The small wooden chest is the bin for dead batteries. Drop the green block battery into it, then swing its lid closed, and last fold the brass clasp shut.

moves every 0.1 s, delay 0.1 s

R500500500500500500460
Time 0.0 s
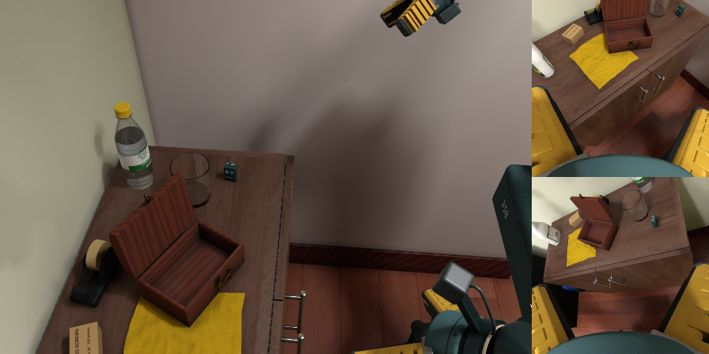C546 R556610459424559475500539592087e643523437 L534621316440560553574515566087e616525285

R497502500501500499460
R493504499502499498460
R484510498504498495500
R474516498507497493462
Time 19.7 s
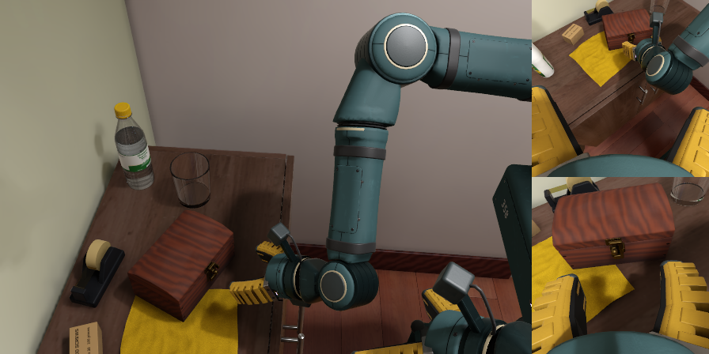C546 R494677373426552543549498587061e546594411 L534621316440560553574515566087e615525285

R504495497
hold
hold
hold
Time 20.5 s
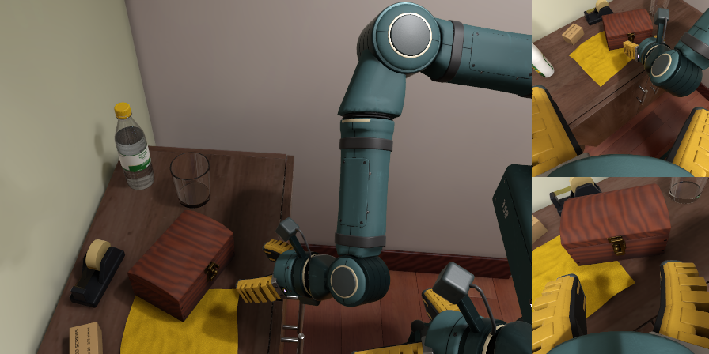C546 R496674371426553543550500587061e546591412 L534621316440560553574515566087e615525285

hold
hold
hold
hold
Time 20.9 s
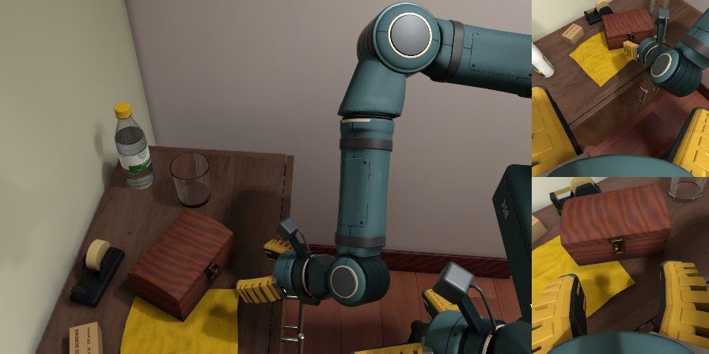C546 R496674371426553543550500587061e546591412 L534621316440560553574515566087e615525285

done
